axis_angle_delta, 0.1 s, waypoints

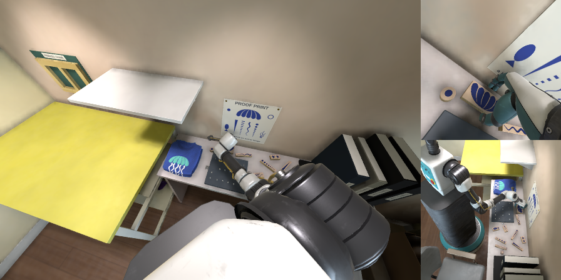R 445 -442 42, 0 -1 -100, 67 -74 0, 65, tips 15 7 124, 24 87 125, 6 87 125, -10 40 66, -21 39 60. Base. Head -34 52. Camera 57 -47 806, 51 -35 -79, -57 -82 0

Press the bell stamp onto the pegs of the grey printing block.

position: 0.3 -0.2 -2.2; rotation: 0.03 0.00 -1.00 2.4; gripper: 6.4; thumb: 0.0 0.3 0.0; index: 0.0 -0.3 0.0; middle: 0.0 -0.3 0.0; ring: 0.0 0.0 -0.1; little: 0.1 0.0 0.0
base: 0.0 0.0 0.0
head: 0.2 -0.1
